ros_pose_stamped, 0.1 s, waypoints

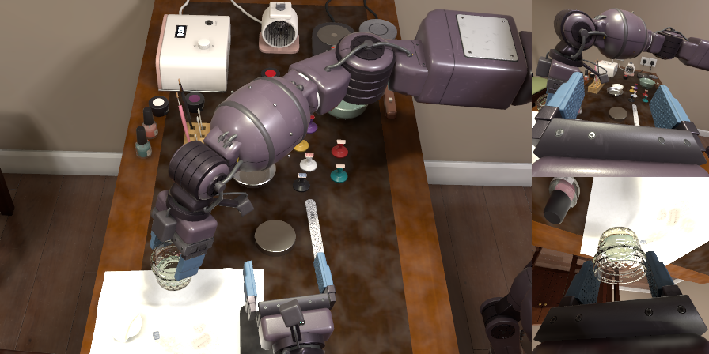R 943 72 113, 26 18 -95, -61 79 -1, 64. L 771 166 213, 18 -95 25, -98 -19 -2, 92. Camera 806 760 1047, 0 -68 -73, -100 -2 2
right_pose: {position: {x: 0.9431, y: 0.0719, z: 0.1134}, orientation: {x: -0.320, y: 0.934, z: 0.046, w: 0.153}}
right_gripper: {position: 0.0641}
left_pose: {position: {x: 0.7715, y: 0.1657, z: 0.2133}, orientation: {x: 0.467, y: -0.394, z: 0.615, w: 0.498}}
left_gripper: {position: 0.0917}

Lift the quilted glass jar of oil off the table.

right_pose: {position: {x: 0.8979, y: 0.0977, z: 0.2334}, orientation: {x: -0.455, y: 0.877, z: 0.069, w: 0.142}}
right_gripper: {position: 0.0544}
left_pose: {position: {x: 0.7724, y: 0.1657, z: 0.2134}, orientation: {x: 0.467, y: -0.394, z: 0.615, w: 0.498}}
